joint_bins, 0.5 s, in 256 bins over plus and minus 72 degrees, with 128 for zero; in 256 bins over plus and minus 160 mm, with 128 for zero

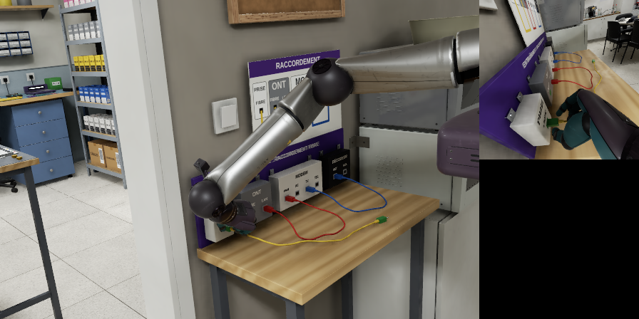R joints -16 97 50 53 71 -94 22, 631 205 69, 69 -20 -70, -31 -95 -4, 12, tips 10 28 123, 15 67 125, 7 45 65, -10 42 57, -22 41 51. Torso joints 843. Base. Camera -172 893 522, 71 -65 -26, -69 -72 -8

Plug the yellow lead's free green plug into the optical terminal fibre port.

146 112 126 172 130 120 101 42 129 129 128 128 127 128 127 127 133 128 129 132 128 127 131 130 128 128 128
